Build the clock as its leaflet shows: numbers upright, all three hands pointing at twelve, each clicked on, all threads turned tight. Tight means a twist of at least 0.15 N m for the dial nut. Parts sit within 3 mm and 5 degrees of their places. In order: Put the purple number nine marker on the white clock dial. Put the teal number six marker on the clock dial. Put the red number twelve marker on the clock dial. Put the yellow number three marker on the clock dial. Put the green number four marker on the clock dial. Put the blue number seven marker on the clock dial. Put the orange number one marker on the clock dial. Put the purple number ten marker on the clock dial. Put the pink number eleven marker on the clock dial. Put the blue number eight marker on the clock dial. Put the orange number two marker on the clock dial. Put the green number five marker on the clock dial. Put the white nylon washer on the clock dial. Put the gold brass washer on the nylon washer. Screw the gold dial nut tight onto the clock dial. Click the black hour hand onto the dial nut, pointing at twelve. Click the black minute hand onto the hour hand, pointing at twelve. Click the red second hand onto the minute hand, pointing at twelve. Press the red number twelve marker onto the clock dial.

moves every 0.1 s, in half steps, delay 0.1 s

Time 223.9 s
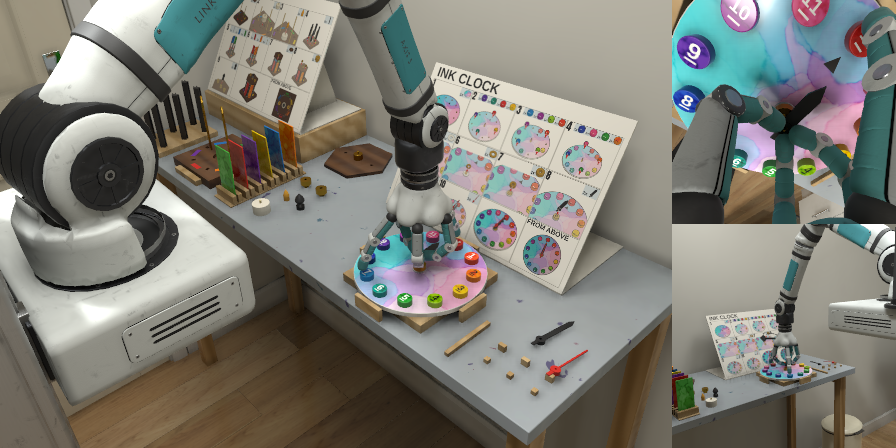C534 R524666471500600500544500410009t500488633i594470643m507510633r493511633l407470643e486516434

hold
hold
hold
R501502496500502500500
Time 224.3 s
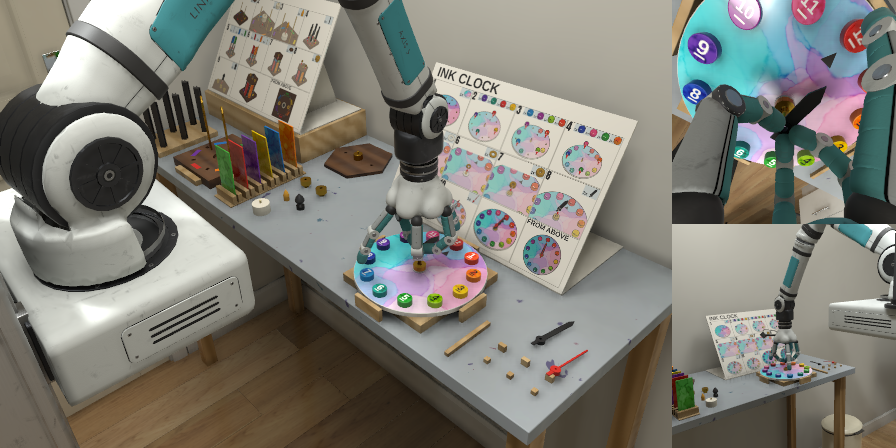C534 R524665471500600499544500410009t500488633i594470643m507510633r493511633l407470643e486516433

R501504496
R501510496502502500500
R499514496
R498516498
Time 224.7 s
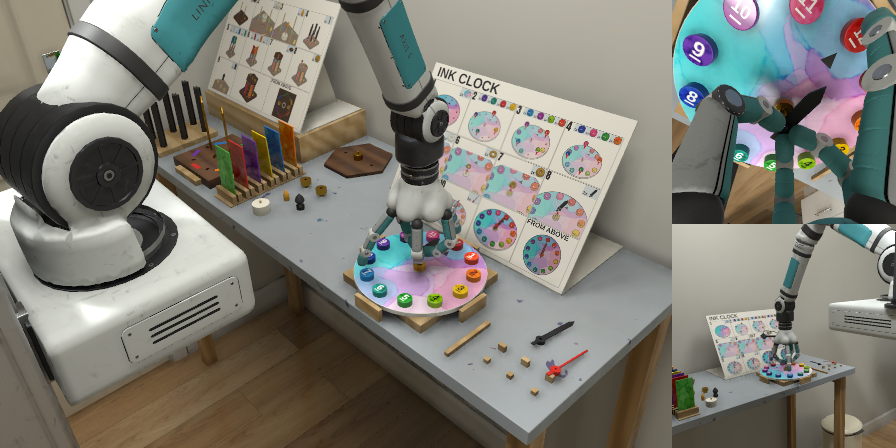C534 R524667471500600500543500410009t500488633i594470643m507510633r493511633l407470643e487517434

R500514498
R500512498
R499510496
R499508496
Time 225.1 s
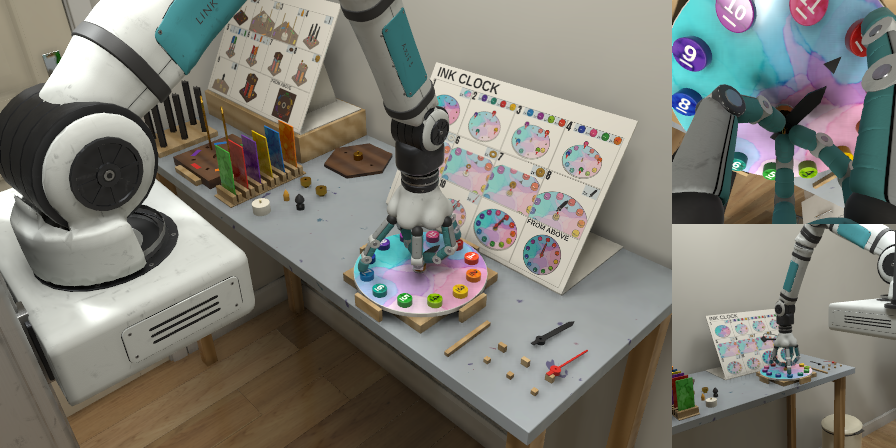C534 R524670471500600500543500410009t500488633i594470643m507510633r493511633l407470643e488519435

hold
R498504498
hold
hold
R499504496498504500500
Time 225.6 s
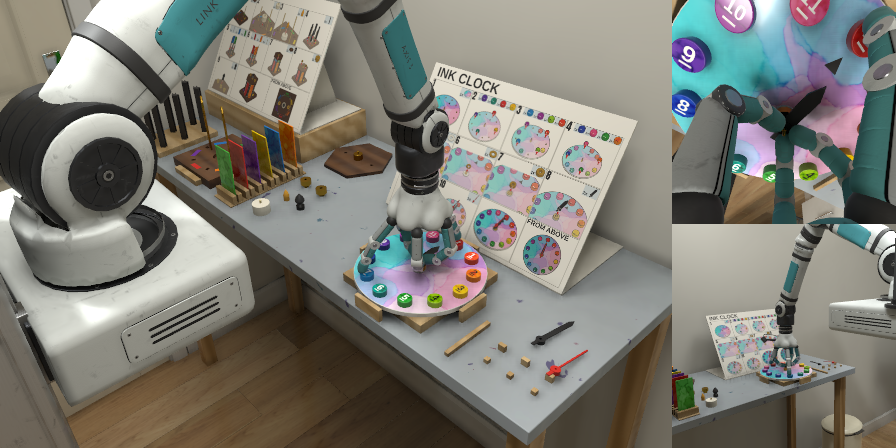C534 R524670471500600501543501410009t500488633i594470643m507510633r493511633l406470643e488519435

R499504496498506500500
R498508498
R498514498
R499520496
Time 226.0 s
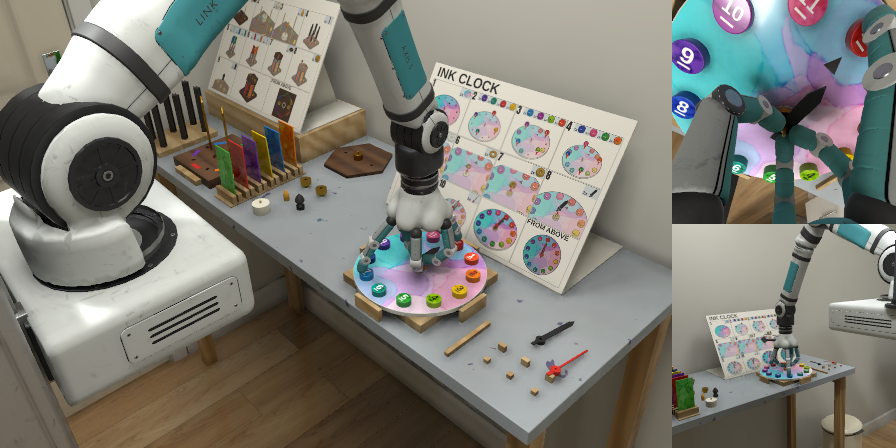C534 R524670471500600501540501409009t500488633i594469642m507510633r493511633l405470642e488520435

R499524496498502500500
R499524496
hold
hold
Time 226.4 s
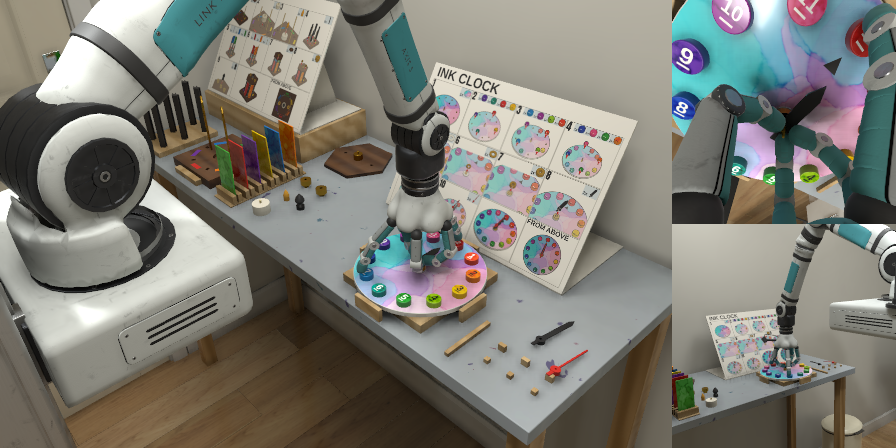C534 R524671471500600502540502408009t500488633i595468642m507510633r493511633l405470642e489520435

R498526498
R498528498
hold
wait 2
R499514496
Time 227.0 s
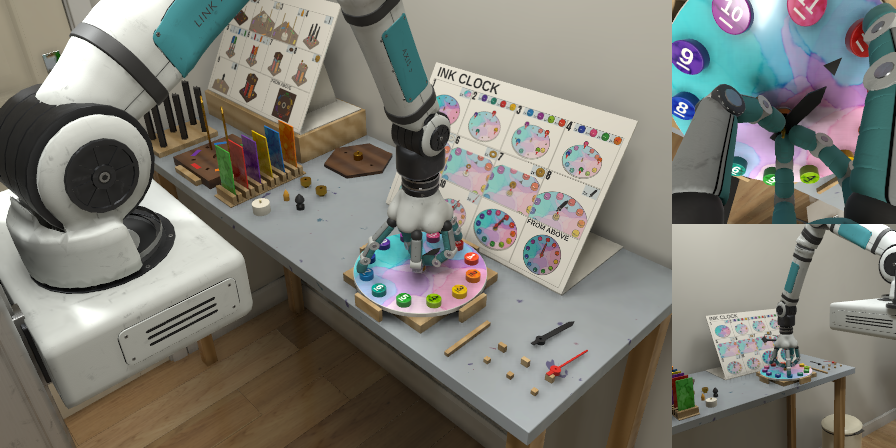C534 R524671471499600502540502408009t500488632i595468642m507510632r493511632l404470642e489520435

R499500496
R498498498
hold
hold
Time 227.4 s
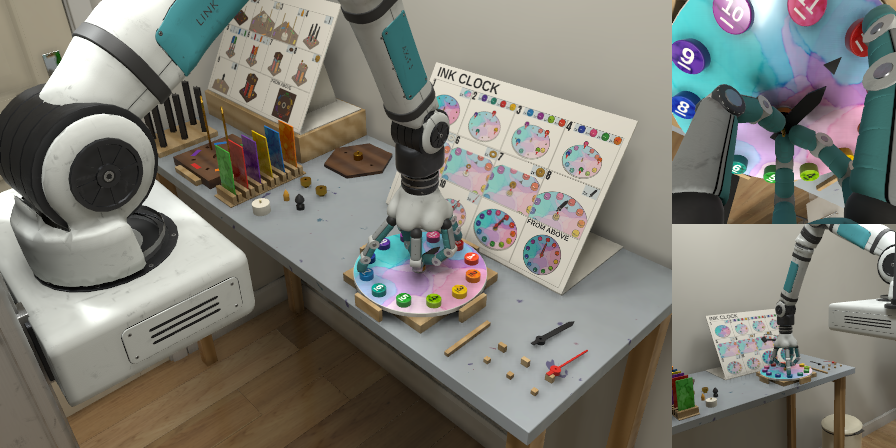C534 R524670471500600501540501408009t500488633i594469642m507510633r493511633l405470642e488519435

hold
R499500496498498500500
R499494496500494500500
R498478498
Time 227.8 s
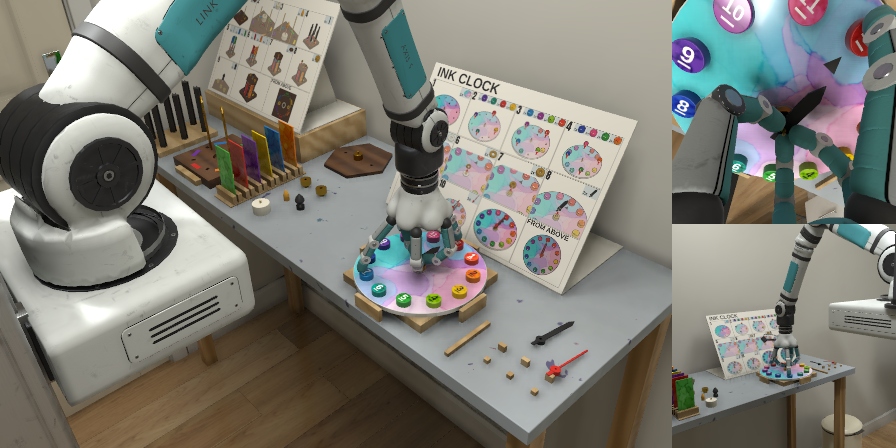C534 R524670471500600500542500409009t500488633i594470643m507510633r493511633l406469643e488519435

R500464498
R500470498
R499488496498500502500
R500498498
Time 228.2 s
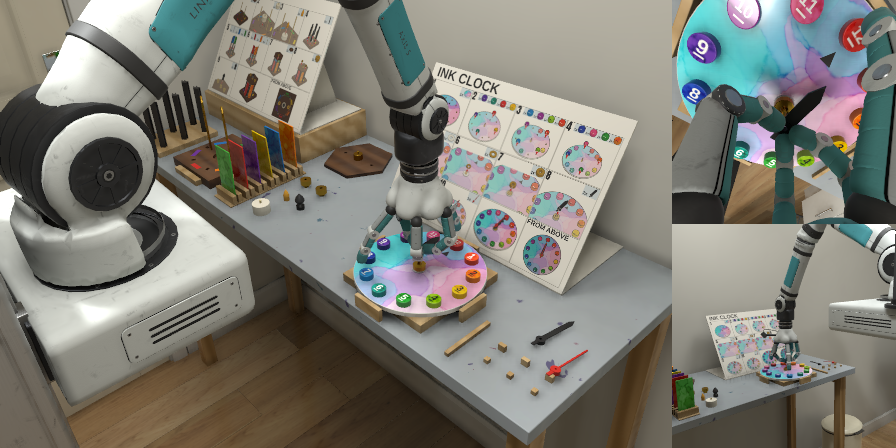C534 R524665471500600500542500409009t500488633i594470643m507510633r493511633l407469643e486515433

hold
hold
R499500496502502500500
R501504496502504498500
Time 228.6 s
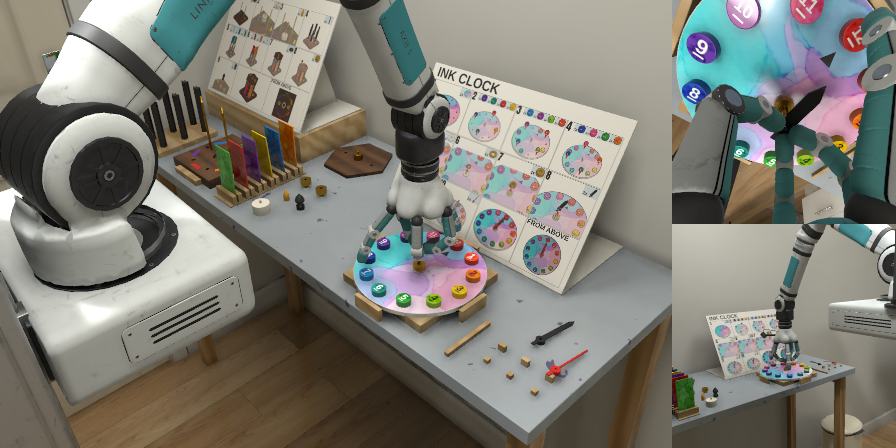C534 R524665471499600500542500409009t500488633i594470643m507510633r493511633l407469643e486516433

R501510496
R500514498500500500500
R500516498
R498514498
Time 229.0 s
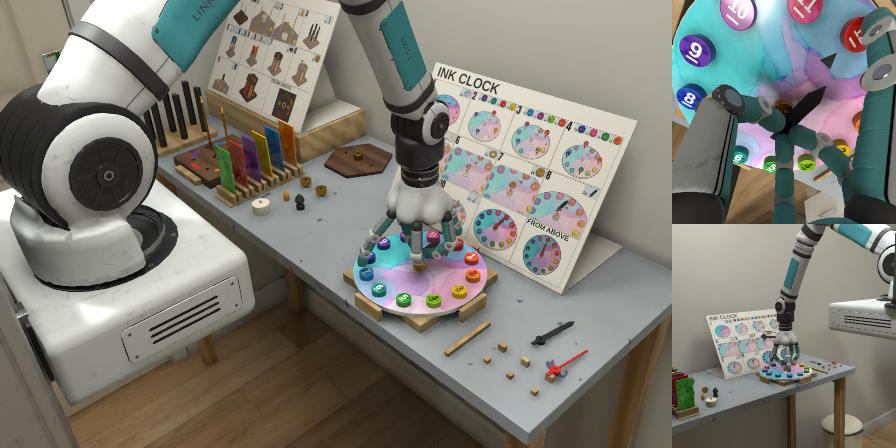C534 R524668471500600500541500409009t500488633i594470643m507510633r493511633l407469643e487518434

R498512498
R498510498
R499508496
R501506496
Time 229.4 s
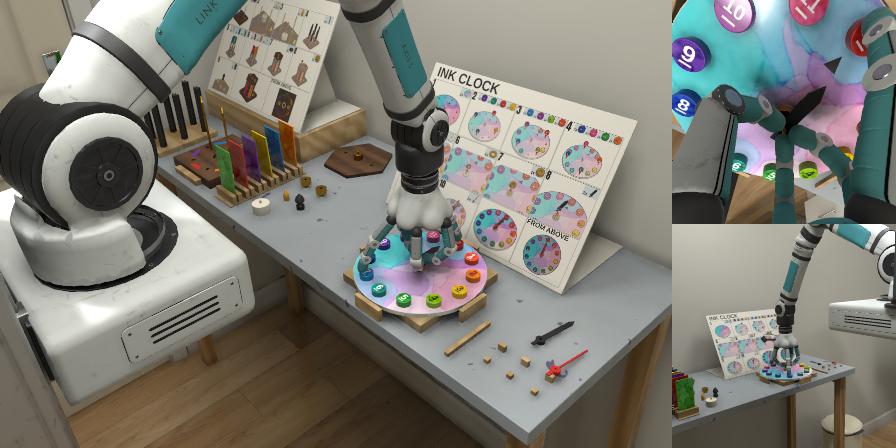C534 R524670471500600500541500409009t500488633i594470643m507510633r493511633l407469643e488519435

hold
hold
R498504498498504500500
R498504498498506500500
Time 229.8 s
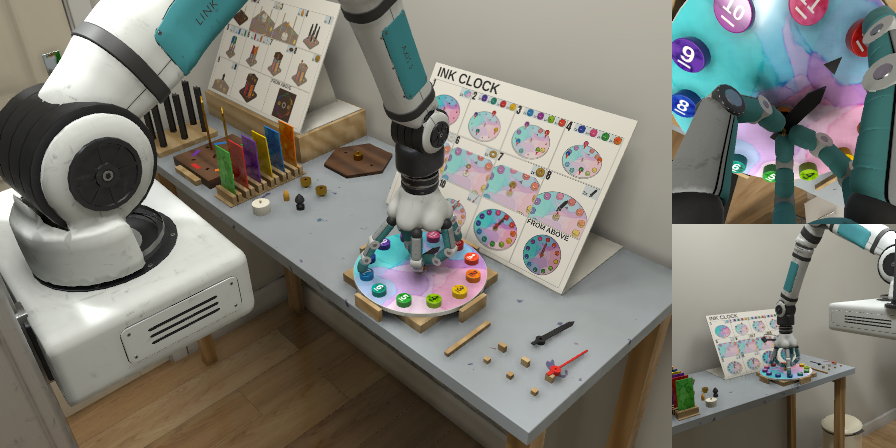C534 R524670471500600500540500408009t500488633i594469643m507510633r493511633l406470643e488519435

R501508496
R501514496
R499518496500502500500
R499524496
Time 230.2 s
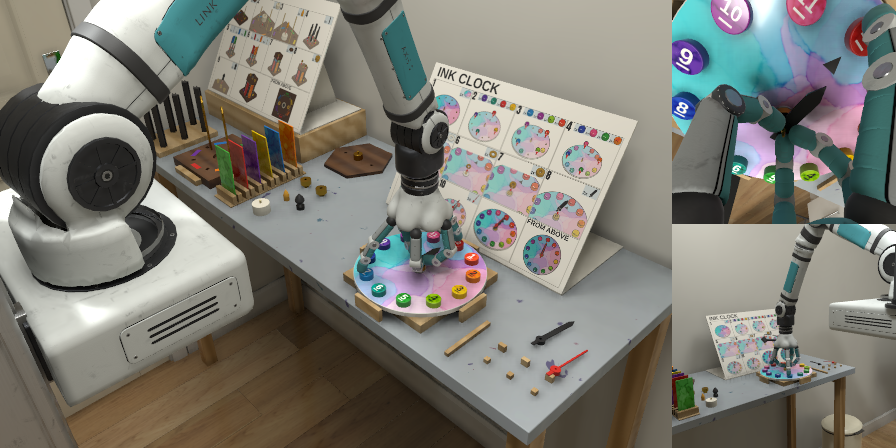C534 R524671471500600502539501408009t500488633i594468642m507510633r493511633l405470642e489520435

hold
hold
hold
R499526496
R499528496
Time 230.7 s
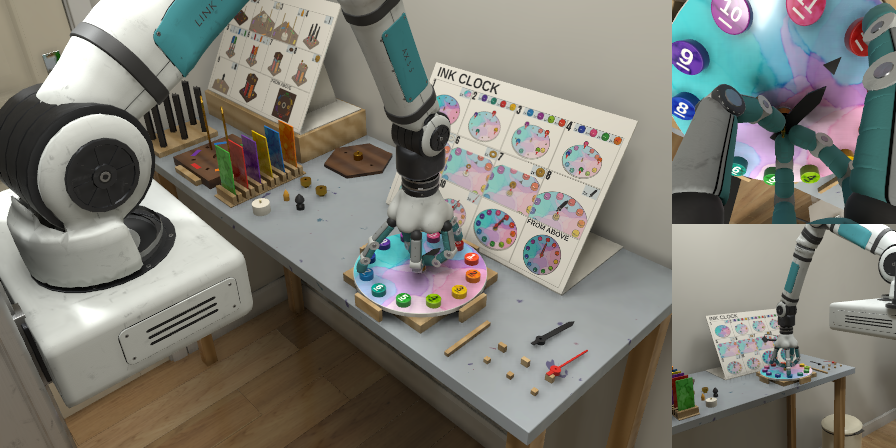C534 R524671471499600503539503408009t500488633i594468642m507510633r493511633l404470642e489520435

hold
R498528498
hold
hold
R499512496
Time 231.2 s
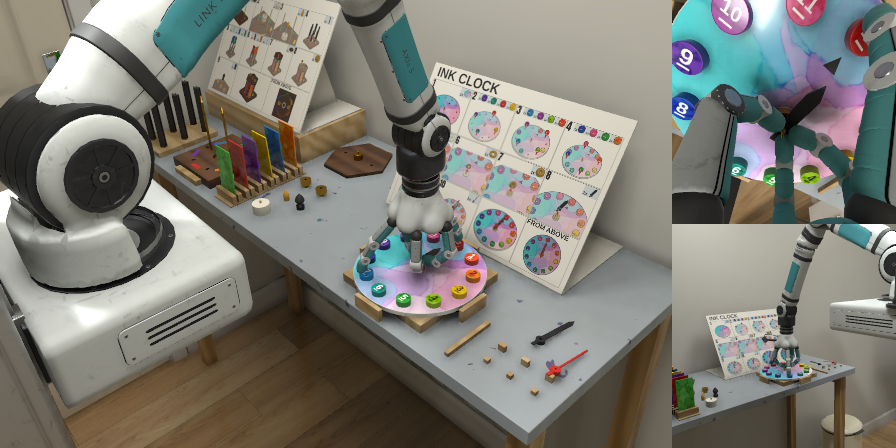C534 R524671471499600503539503408009t500488632i594468642m507510632r493511632l404470642e489520435

R499500496
R498498498
hold
hold
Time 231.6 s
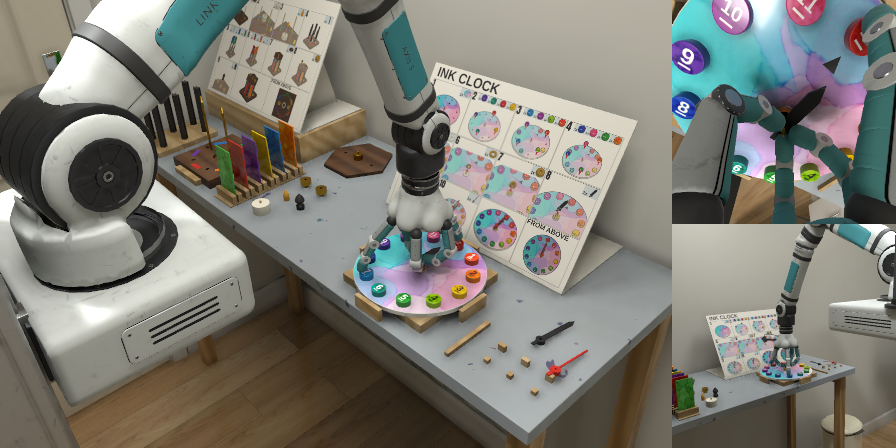C534 R524670471500600501539501408009t500488633i594469642m507510633r493511633l405470642e488519434

hold
R501498496498498500500
R501494496498496500500
R500478498
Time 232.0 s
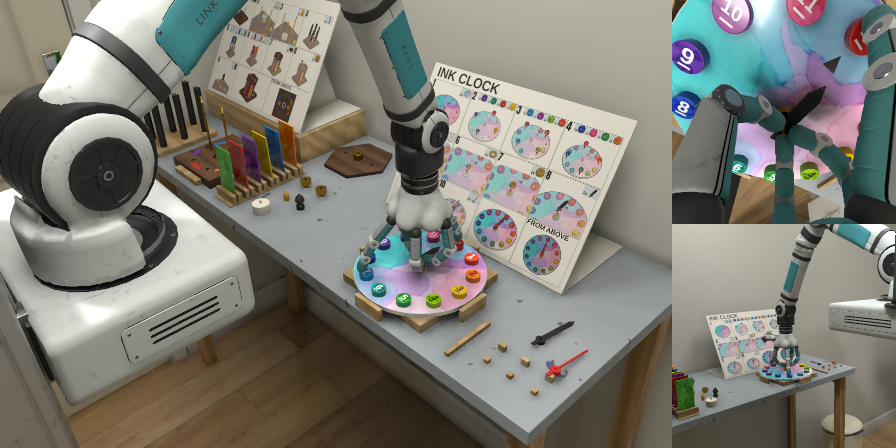C534 R524670471500600500540501408009t500488633i594469643m507510633r493511633l406470642e488519435

R498462498500498500500
R499470496
hold
R500498498
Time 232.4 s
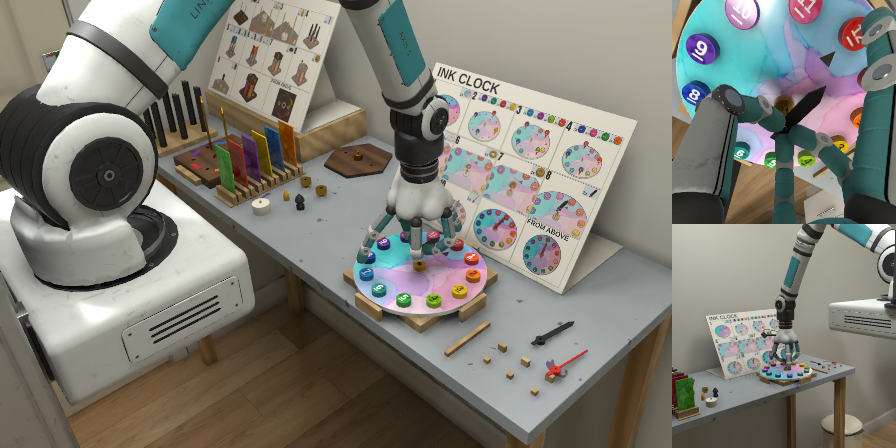C534 R524665471500600500541500409009t500488633i594470643m507510633r493511633l407470643e486515433

hold
hold
R500502500
R500506500500502500500
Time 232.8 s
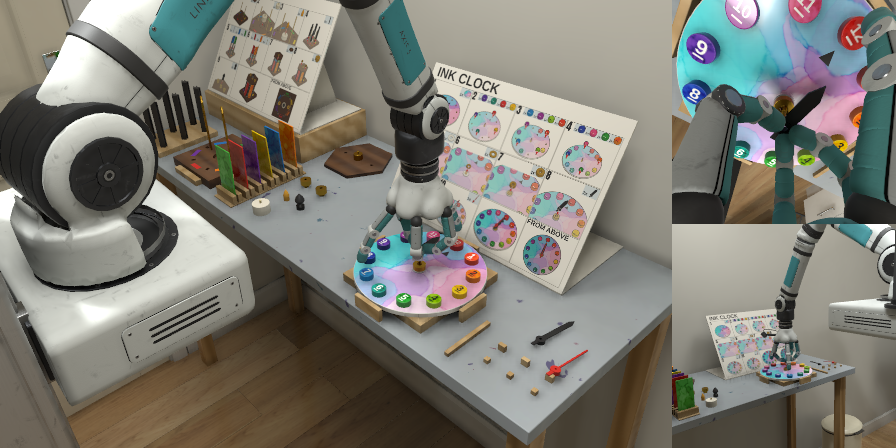C534 R524665471500600500541500409009t500488633i593470643m507510633r493511633l407470643e486515433

R500510500
R500514498
R500516498
R498514498
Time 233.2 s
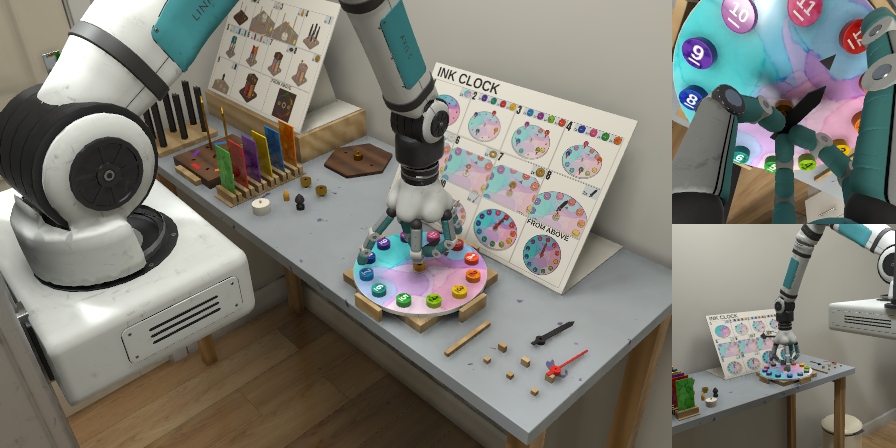C534 R524668471500600500540500409009t500488633i593470643m507510633r493511633l407470643e487518434

R498512498
R500510498
R500508498
R500508498
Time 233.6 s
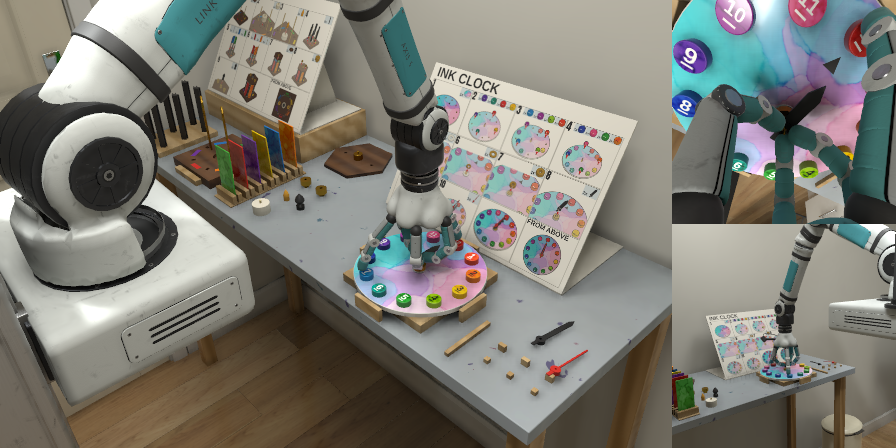C534 R524670471500600500540500409009t500488633i593470643m507510632r493511632l407470643e488519435

R500508498
hold
hold
R500504498
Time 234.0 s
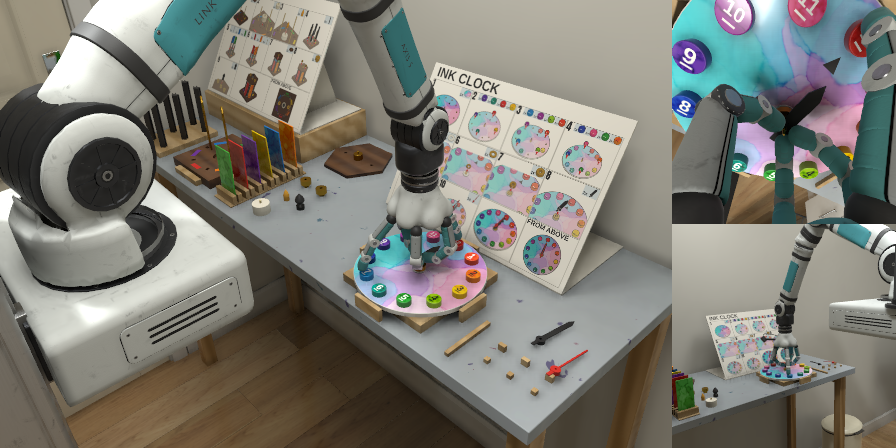C534 R524670471500600500540500409009t500487633i593470643m507510632r493511632l407470643e488519435

R500498498
R500480498
R498464498
R499470496
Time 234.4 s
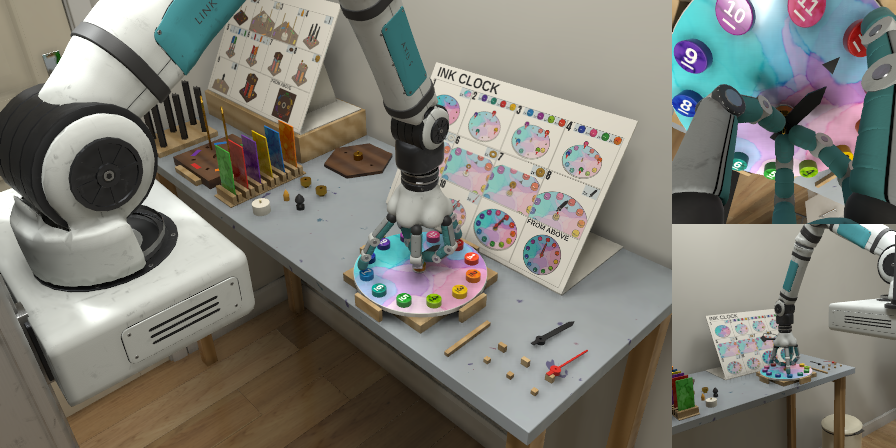C534 R524667471500600500540500409009t500488633i593470643m507510633r493511633l407470643e487516433

R499488496
hold
hold
R499502496
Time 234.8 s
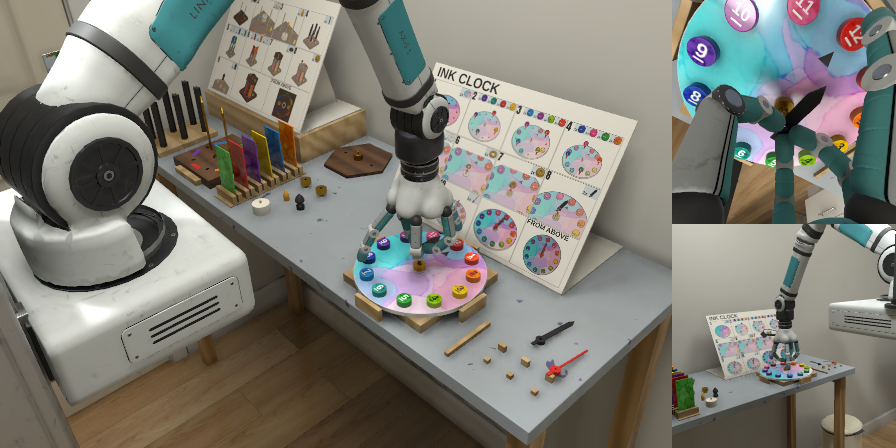C534 R524665471500600500540500409009t500488633i593470643m507510633r493511633l407470643e486515433

R497506495
R499510496
R498514498
R500514498
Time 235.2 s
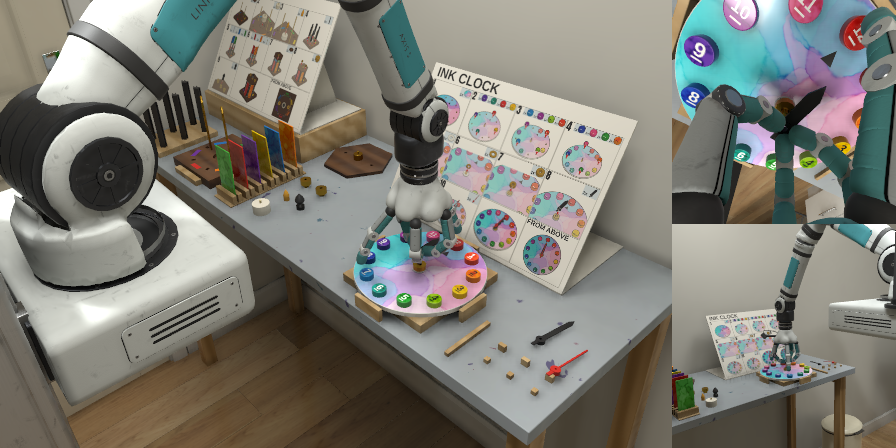C534 R524667471500600500540500409009t500488633i593470643m507510633r493511633l407470643e487517434

R498514498
R498512498
R498510498
R499508496
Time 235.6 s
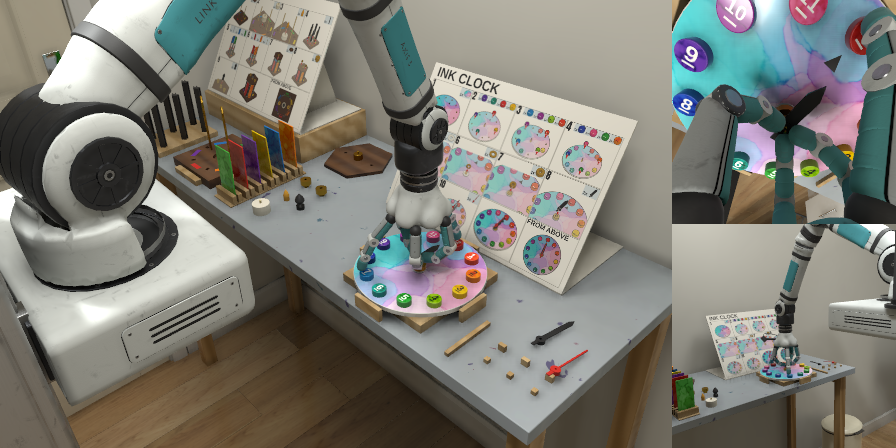C534 R524670471500600500540500409009t500488633i593470643m507510632r493511633l407470643e488519435

R499508496
hold
hold
R498504498498496500500
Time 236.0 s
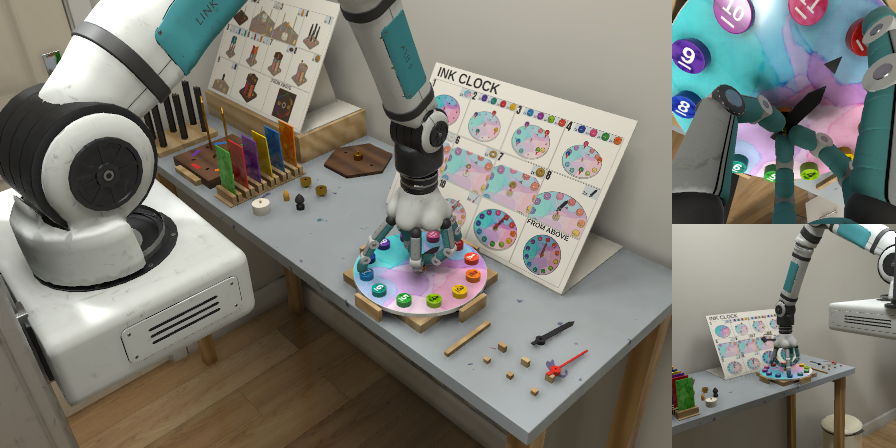C534 R524670471500600501540501409009t500488633i594470643m507510633r493511633l406469643e488519435

R498504498498494500500
R499508496
R499514496
R499518496
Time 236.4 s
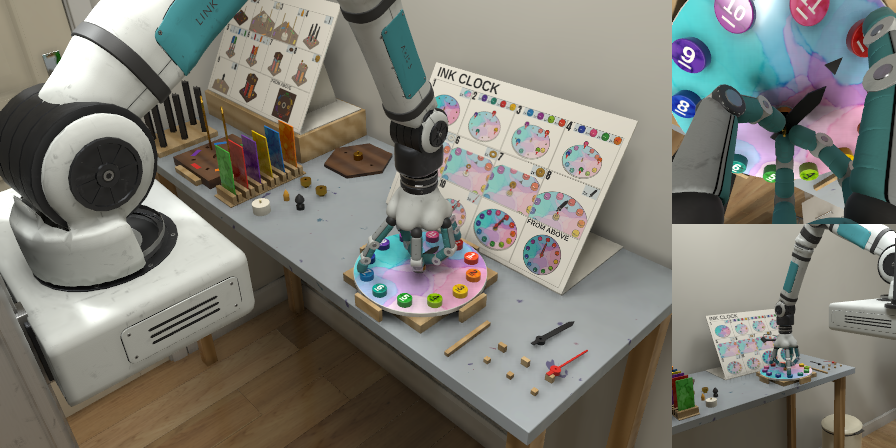C534 R524670471500600501543500409009t500488633i594470642m507510633r493511633l406468642e488520435

R499524496
hold
hold
hold
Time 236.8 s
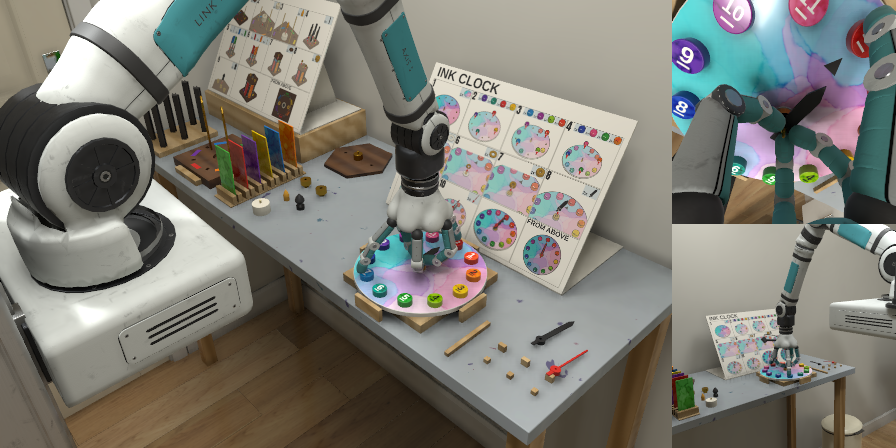C534 R524671471500600502543502410009t500488633i595470642m507510633r493511633l405468641e489520435

R497526495
R497528495
hold
hold
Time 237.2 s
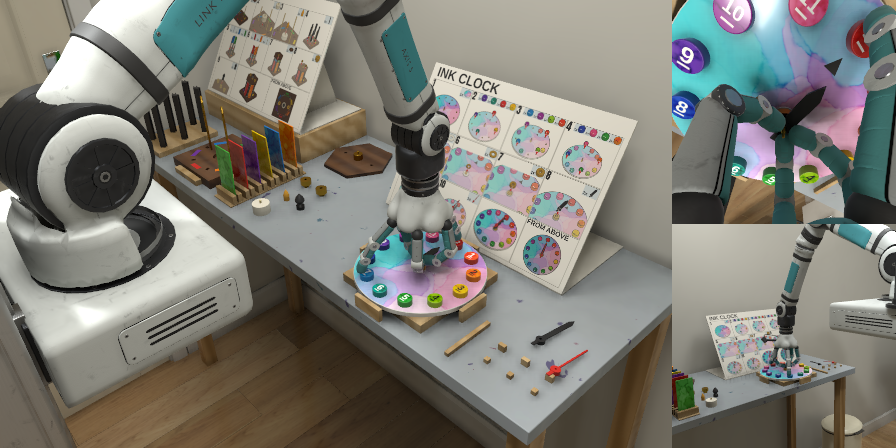C534 R524671471500600502543502410009t500488632i595470642m507510632r493511633l405468641e489520435

hold
R497512495
R497500495
R498498498
hold
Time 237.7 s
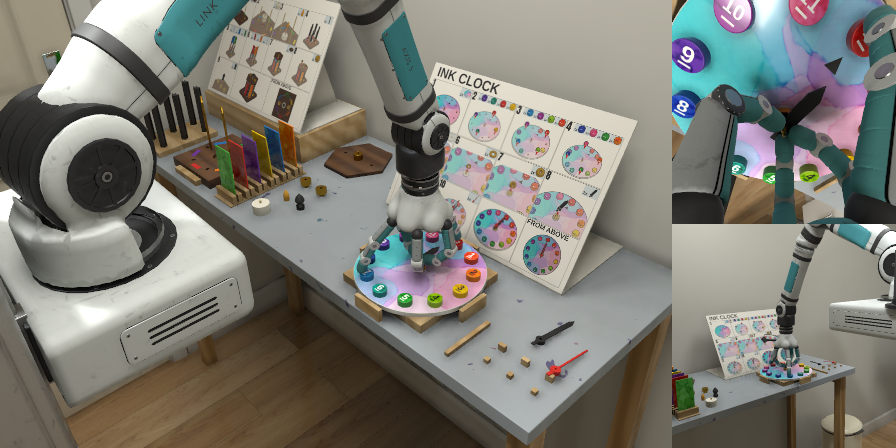C534 R524670471500600501543501410009t500488633i594470642m507510633r493511633l406469642e488519435

hold
R497498495498502500500
R499494496498504500500
R499478496
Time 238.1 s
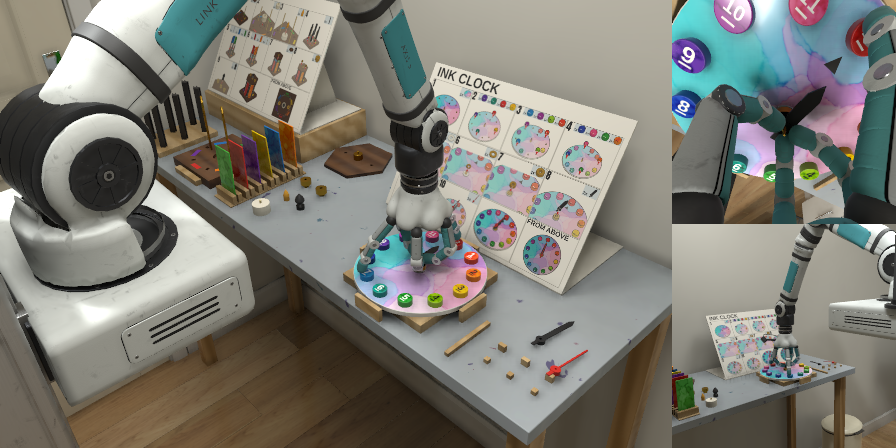C534 R524670471500600500542500409009t500488633i594469643m507510633r493511633l406469643e488519435

R498462498
R498470498
hold
R500498498
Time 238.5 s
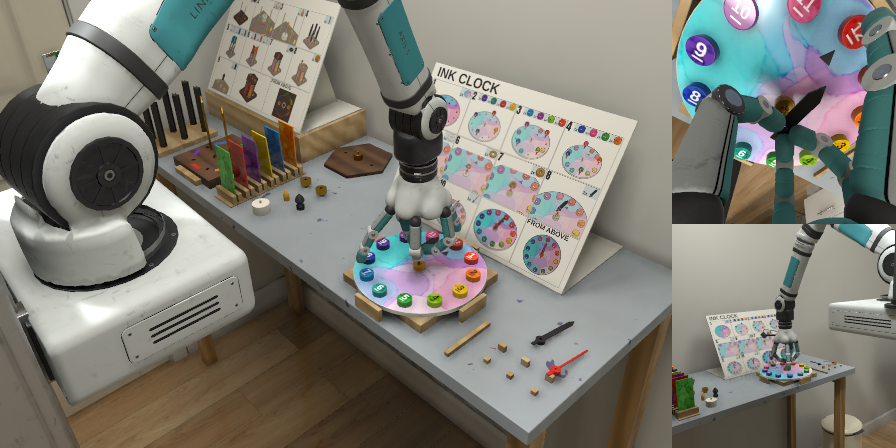C534 R524665471500600500541500409009t500488633i593470643m507510633r493511633l407469643e486515433

hold
hold
Rt500503498i501499499r502496498l498500499
Ri503499498l497499499
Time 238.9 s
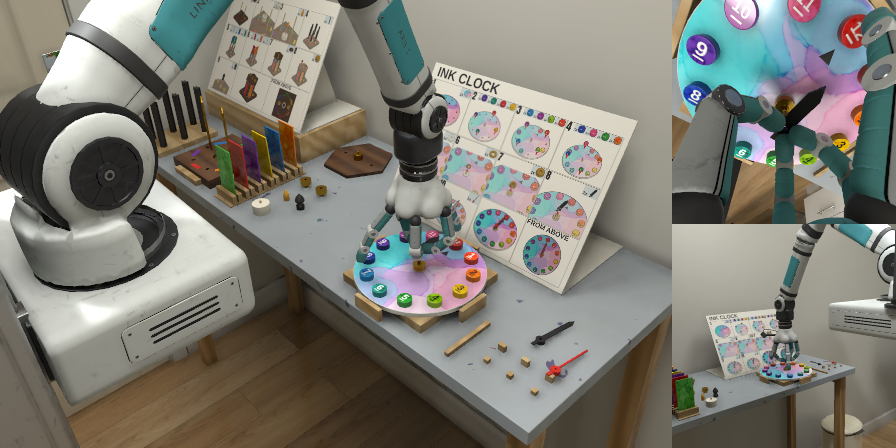C534 R524665471500600499541499409009t500488633i593470643m507510633r493511633l407469643e486515433

Ri504499498r501497498l496499498
Ri505499497m498498499l496499497
Ri505499497l496499497
Ri504499498l496499497
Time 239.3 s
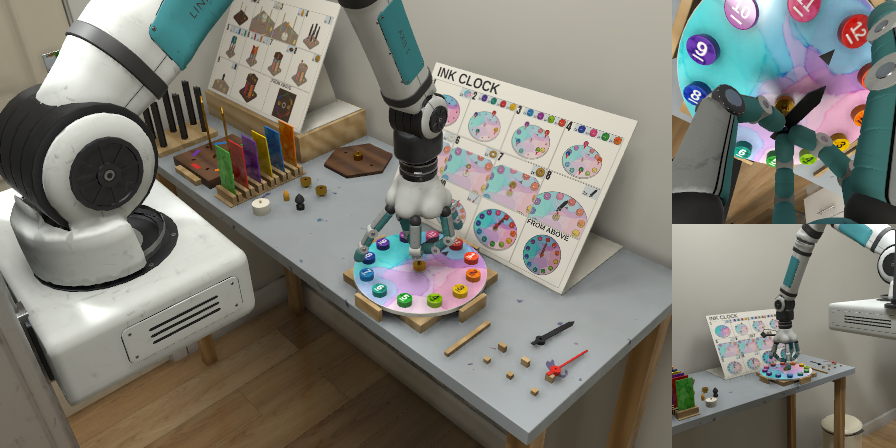C534 R524665471500600499541499409009t500488633i598468640m507510633r493511633l402468640e486515433

Ri503499498l496499498
R500502498i502499498
R502506500502500502500t500502498l498499499
R502510500i502499499l499499499
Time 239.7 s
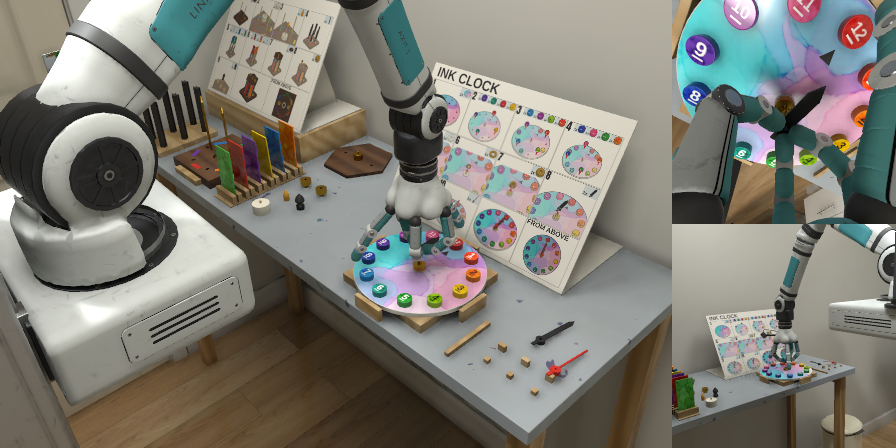C534 R524665471499600500541500409009t500488633i601467638m507510633r493511633l398467638e486516433

R500514498i502499499
R499514496l499500499
R498514498
R500512498
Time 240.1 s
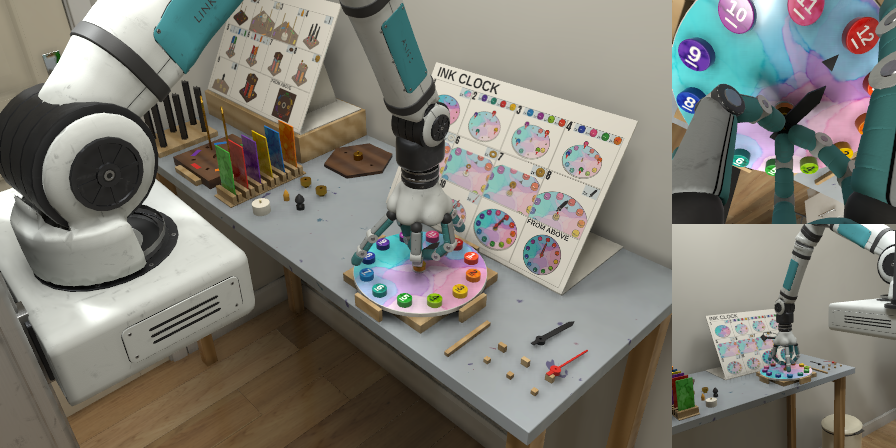C534 R524669471499600500541500409009t500487633i603467637m507510633r493511633l397467637e488518434

R500510498
R498510498
R498512498
R498510498500498500500
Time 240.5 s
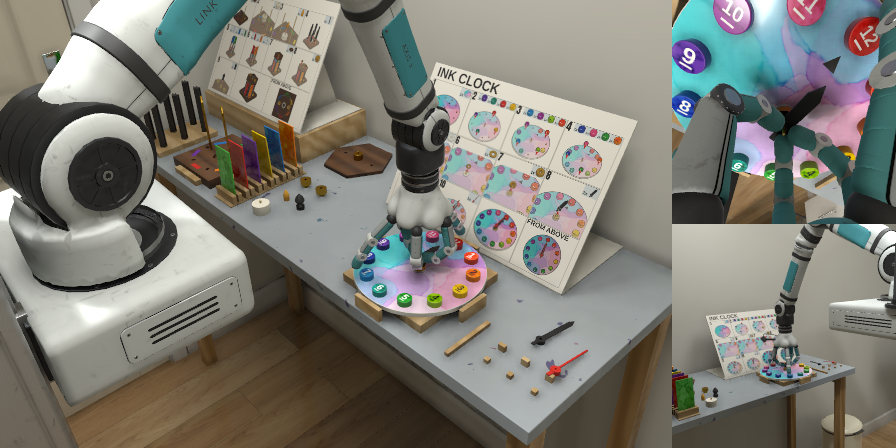C534 R524671471499600500541500409009t500487633i603467637m507510633r493511633l397467637e488520435

hold
hold
R498506498
R498512498
R498516498
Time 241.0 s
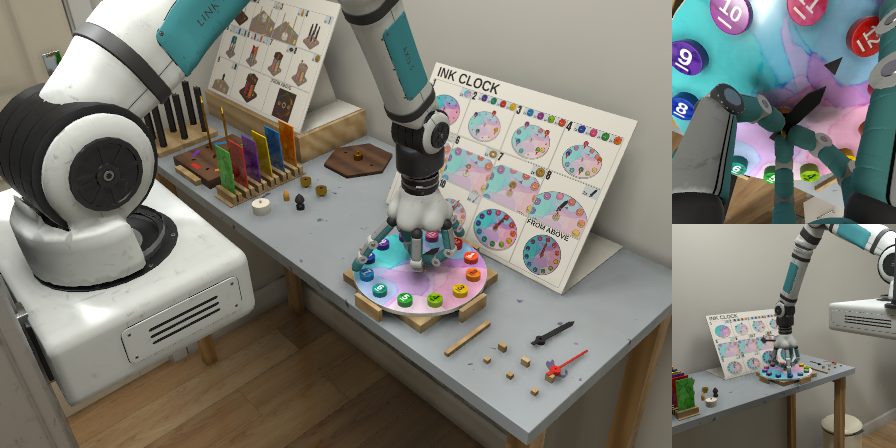C534 R524671471499600500542500409009t500487632i603467637m507510632r492511632l397467637e489520435

R498522498
hold
hold
hold
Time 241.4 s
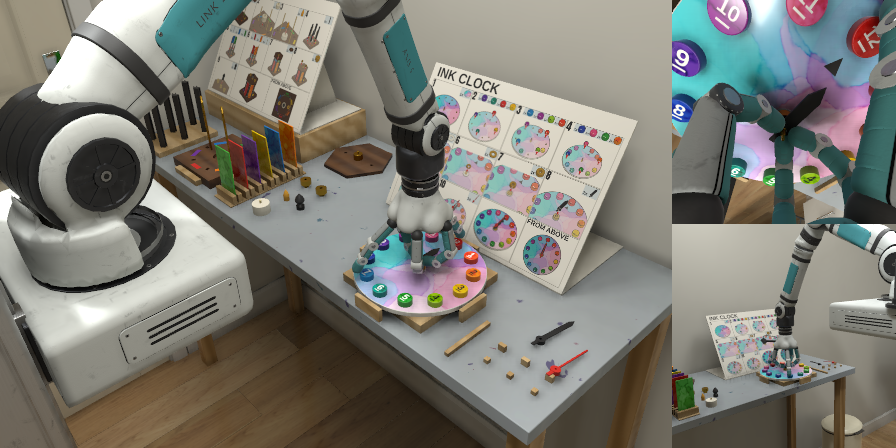C534 R524672471500600500542501409010t500487631i603466637m507510631r492511631l397467637e489521435

R498506498
R498494498t500502500m500499500r501498500
R498494498t500501500r501499500
Rt500500499m500500499r500500499
R498496498t500499499m500501499r499501499
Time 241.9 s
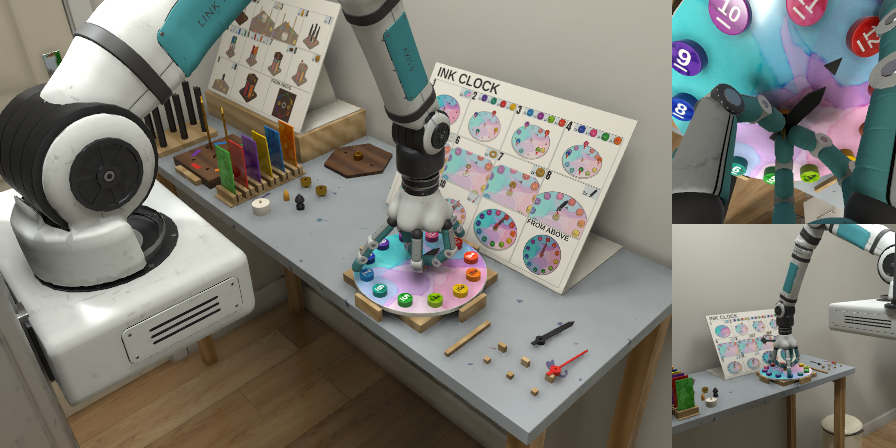C534 R524671471499600500542500409010t500487632i603466637m507510632r492511632l397467637e488520435

Rt500498499
Rt500498499m501501499r499501499
Rt500496499m502503499r498503499
Rt500494501i503499498m505506500r496505500l497499498
Ri506498495m506506500r495505500l494498495
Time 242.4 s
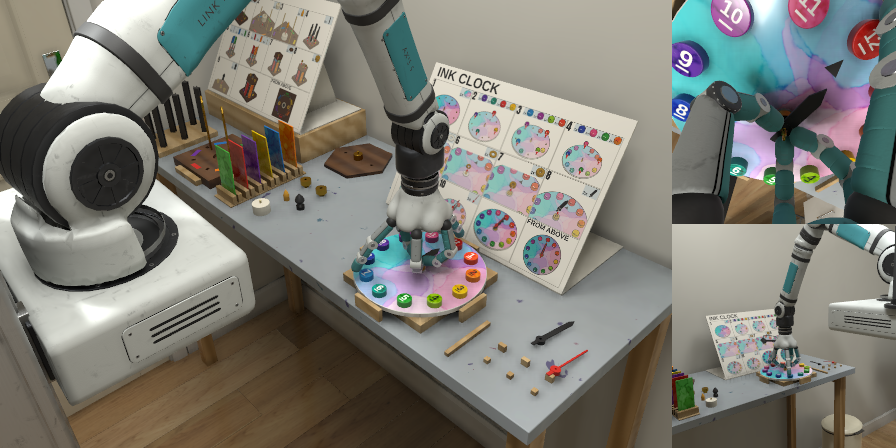C534 R524671471499600500542500409016t500484631i603466637m508513632r491514632l397467637e488520435

Ri507498494r495505500l493497494
R498496498t500498501i506498495m502502501r498502501l493498495
R498490498i505498496m500500501r500500501
R500482498l497499498
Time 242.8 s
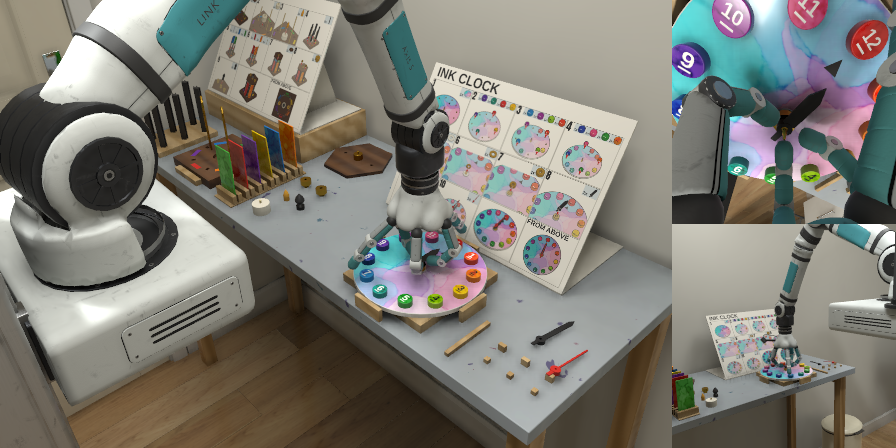C534 R524670471499600500542500409028t500480632i611464631m513518632r487518632l389464631e488519435

R501470496
R501464494
R511474486
R526490472
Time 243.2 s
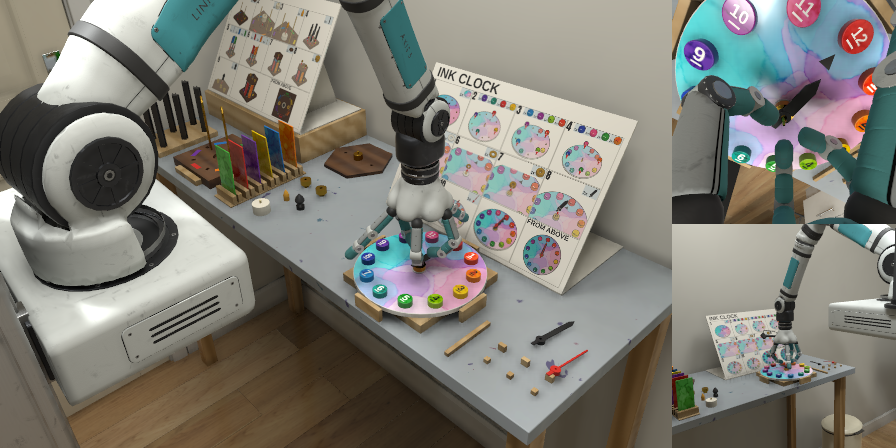C534 R524664471499600500542500409027t500479633i613463629m512517633r487517633l387463629e487515432

R545498454
R558500442500502500500
R566498431
R571498426
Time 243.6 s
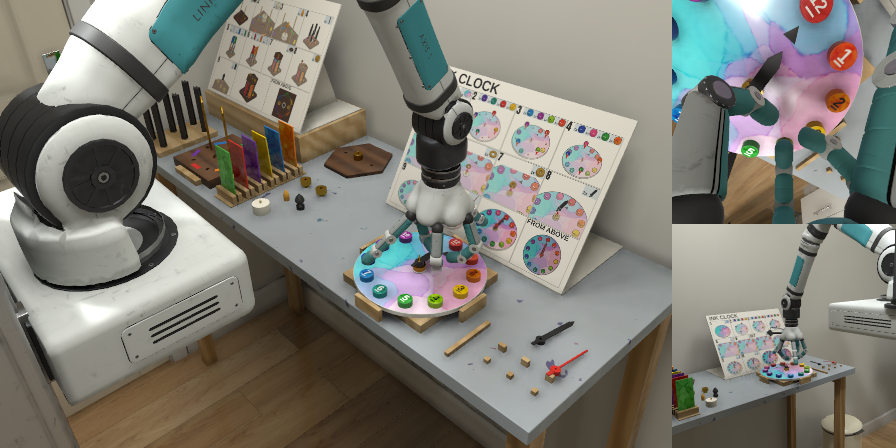C534 R535664461499600500541501409027t500479633i613463629m512517633r487517633l387463629e493516425

R573498424500502500500
R573498424
R571500424
R571502426498502498500
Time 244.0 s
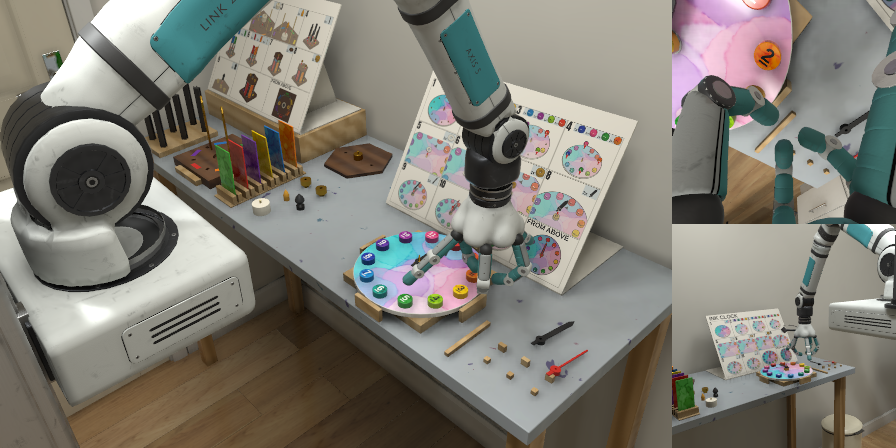C534 R551664445499600500540501408027t500479633i613463629m512517633r487517633l387463629e501518416

R566510433
R555520443500502500500
R538528460500502500500
R519532477
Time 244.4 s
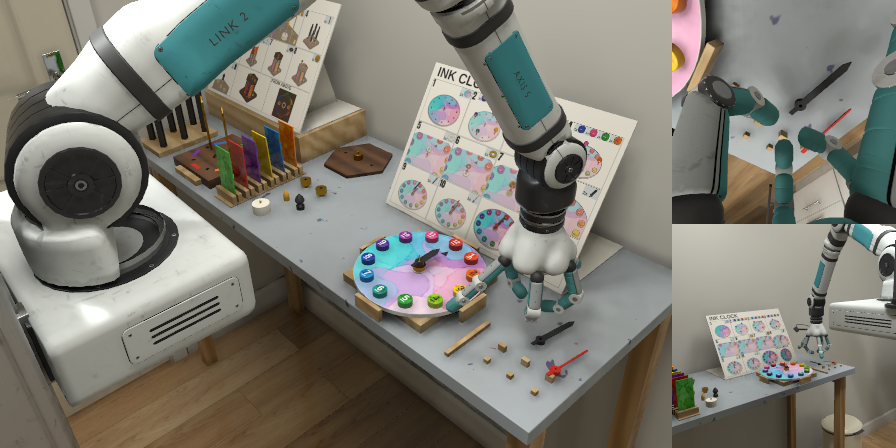C534 R564667431499600500539501408027t500479633i613463629m512517633r487517633l387463629e508524409

R506520491
hold
R498498500
hold
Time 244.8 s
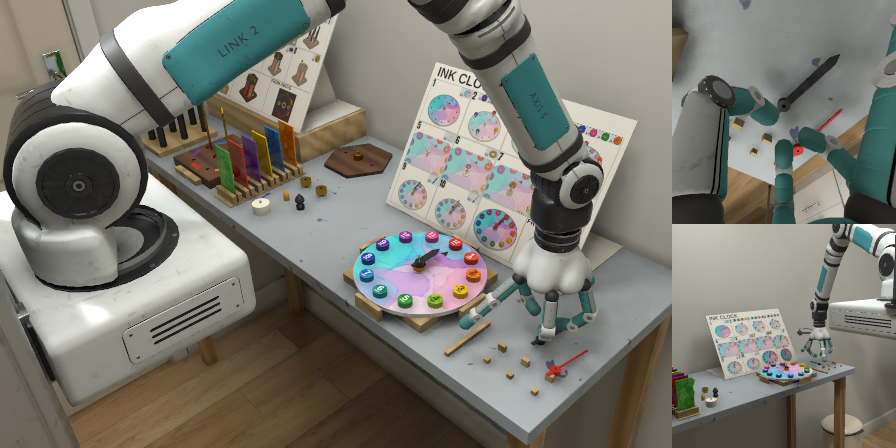C534 R566671430499600500539500408027t500479633i613463629m512517633r487517633l387463629e509526409

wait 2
R498500500
R498500502
hold
R498498500
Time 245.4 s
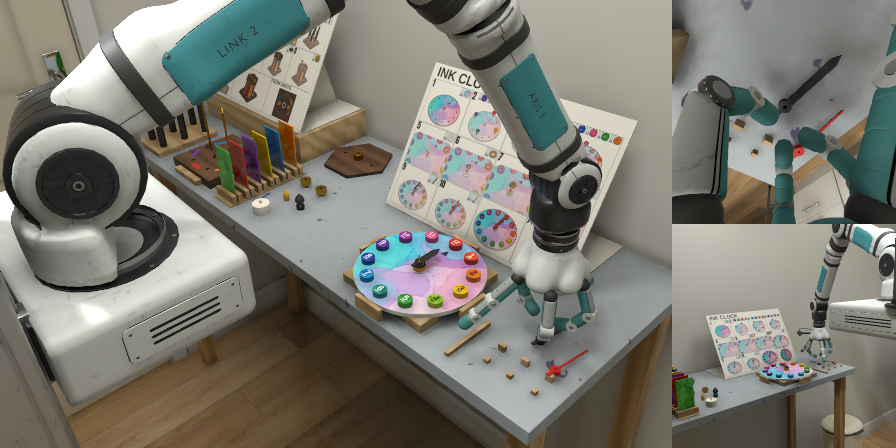C534 R566671430499600500539500408027t500479633i613463629m512517633r487517633l387463629e509527409

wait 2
R498514498500502500500
R498530498500504498500
R500536498
R500530498
